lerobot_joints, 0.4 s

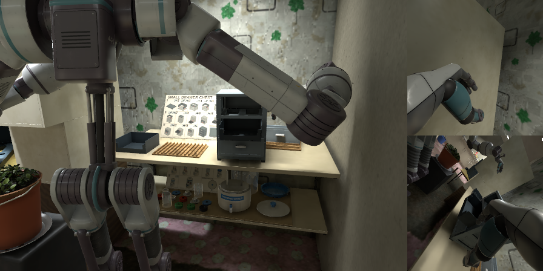R joints -17 49 44 99 105 -87 -99, 397 -636 988, 41 7 -91, 21 96 17, 63, tips 21 -2 154, 21 109 155, 8 55 93. L joints 35 51 -27 136 -9 -85 101, 655 298 1217, 79 -11 -60, -47 -73 -49, 56, tips 22 -20 153, 30 -96 155, 6 -96 154. Torso joints 554. Base. Camera -828 -343 1253, 96 6 -27, 5 -100 -3
{"right_j1.pos": -17.3, "right_j2.pos": 49.5, "right_j3.pos": 44.4, "right_j4.pos": 98.7, "right_j5.pos": 104.8, "right_j6.pos": -86.6, "right_j7.pos": -99.1, "right_grip.pos": 53, "right_thumb_x.pos": 21.1, "right_thumb_y.pos": -1.6, "right_thumb_z.pos": 153.5, "right_index_x.pos": 21.1, "right_index_y.pos": 109.1, "right_index_z.pos": 154.6, "right_middle_x.pos": 8.3, "right_middle_y.pos": 54.6, "right_middle_z.pos": 93.3, "left_j1.pos": 34.6, "left_j2.pos": 50.8, "left_j3.pos": -26.6, "left_j4.pos": 136.0, "left_j5.pos": -9.1, "left_j6.pos": -85.1, "left_j7.pos": 101.1, "left_grip.pos": 47, "left_thumb_x.pos": 21.5, "left_thumb_y.pos": -19.9, "left_thumb_z.pos": 153.3, "left_index_x.pos": 30.1, "left_index_y.pos": -96.3, "left_index_z.pos": 154.8, "left_middle_x.pos": 5.6, "left_middle_y.pos": -96.1, "left_middle_z.pos": 154.1, "t1.pos": 554.4, "forward.pos": 0.0, "left.pos": 0.0, "turn_left.pos": 0.0}

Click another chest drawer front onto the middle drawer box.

{"right_j1.pos": -9.1, "right_j2.pos": 51.4, "right_j3.pos": 35.5, "right_j4.pos": 90.8, "right_j5.pos": 95.6, "right_j6.pos": -75.2, "right_j7.pos": -103.7, "right_grip.pos": 37, "right_thumb_x.pos": 21.4, "right_thumb_y.pos": 12.1, "right_thumb_z.pos": 153.5, "right_index_x.pos": 21.4, "right_index_y.pos": 99.6, "right_index_z.pos": 154.7, "right_middle_x.pos": 8.3, "right_middle_y.pos": 54.7, "right_middle_z.pos": 93.3, "left_j1.pos": 34.8, "left_j2.pos": 50.7, "left_j3.pos": -26.6, "left_j4.pos": 136.1, "left_j5.pos": -9.2, "left_j6.pos": -85.2, "left_j7.pos": 101.0, "left_grip.pos": 47, "left_thumb_x.pos": 21.8, "left_thumb_y.pos": -19.8, "left_thumb_z.pos": 153.5, "left_index_x.pos": 30.1, "left_index_y.pos": -96.3, "left_index_z.pos": 154.8, "left_middle_x.pos": 5.4, "left_middle_y.pos": -95.9, "left_middle_z.pos": 154.9, "t1.pos": 553.7, "forward.pos": 0.0, "left.pos": 0.0, "turn_left.pos": 0.0}
